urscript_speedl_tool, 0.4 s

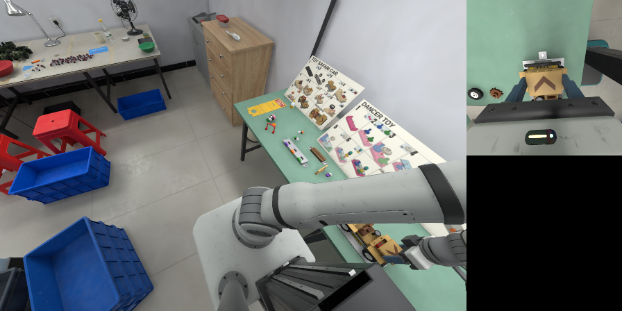R 580 655 22, 1 100 0, -91 1 -42, 71. Base. Camera 757, 0 83 56, 100 0 0

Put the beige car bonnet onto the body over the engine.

speedl(in_tool([-0.008, -0.004, 0.017, 0.00, 0.00, 0.00]), a=5)
rq_move(113)
set_base([0.000, 0.000, 0.000])
